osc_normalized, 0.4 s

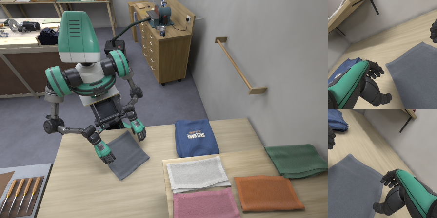R 505 -108 113, 2 10 -100, 99 16 4, 57, tips 15 11 124, 21 83 125, 4 83 125, -13 83 121, -27 86 109. L 472 102 116, 6 -9 -99, -99 -16 -5, 57, tips 15 -11 125, 21 -83 125, 4 -83 126, -13 -84 122, -28 -86 109. Base. Camera 1057 -66 1126, -53 36 -77, 53 85 2

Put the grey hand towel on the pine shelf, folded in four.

[0.013, -0.044, -0.077, 0.000, 0.000, 0.000, -0.19, 0.000, 0.000, 0.000, 0.000, 0.000, 0.000, 0.000, 0.000, 0.000, 0.000, 0.000, 0.000, 0.000, 0.000, 0.000, 0.011, -0.048, -0.076, 0.000, 0.000, 0.000, -0.20, 0.000, 0.000, 0.000, 0.000, 0.000, 0.000, 0.000, 0.000, 0.000, 0.000, 0.000, 0.000, 0.000, 0.000, 0.000, -0.001, 0.001, -0.001]
